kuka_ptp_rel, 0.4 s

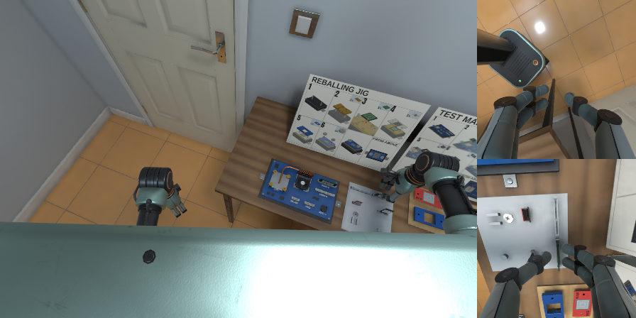R joints -1 39 68 42 -72 5, 380 -536 80, 1 -1 -100, 94 -34 1, 15, tips 0 -17 145, 12 16 147, -12 16 147. L joints -18 -3 104 -4 -88 -140, 307 230 82, -3 3 -100, 77 64 -1, 24, tips 0 21 145, 12 -20 147, -12 -20 146. Torso joints 932. Base. Camera 114 0 872, 43 1 -90, 3 -100 0

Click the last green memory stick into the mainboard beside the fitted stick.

R: PTP_REL {A1 3.10, A2 0.13, A3 -8.02, A4 1.11, A5 2.27, A6 -5.45}
R: GRIP(15.0)
L: PTP_REL {A1 -0.07, A2 0.04, A3 0.05, A4 0.05, A5 0.03, A6 0.01}
L: GRIP(24.0)
